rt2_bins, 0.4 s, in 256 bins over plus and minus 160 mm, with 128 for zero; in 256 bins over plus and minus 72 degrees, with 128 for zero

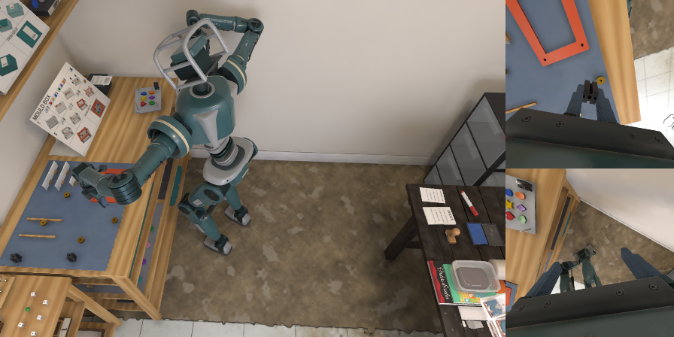R 331 -357 287, 1 0 -100, -39 -92 -1, 110. L 243 500 132, -1 1 -100, -100 8 1, 23. Base. Camera -688 826 1402, 30 -51 -81, -86 -50 0

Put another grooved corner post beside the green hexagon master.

0 128 128 128 128 128 128 0 180 46 129 128 128 97 255 128 128 128
